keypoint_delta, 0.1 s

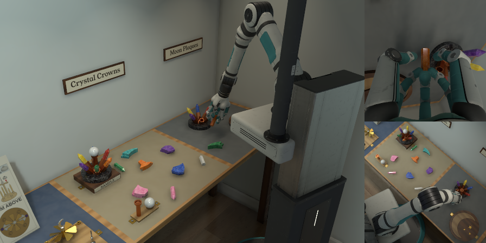R 192 885 1729, -20 96 18, -21 -22 95, 34, tips 0 -41 147, 38 -12 147, 9 10 145, 12 -17 103, -12 -6 145. Camera 1776, 0 47 88, 100 -1 0

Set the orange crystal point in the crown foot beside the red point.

R495495492498495542514494514t500500501i500500500m491492493r500500501l511506493
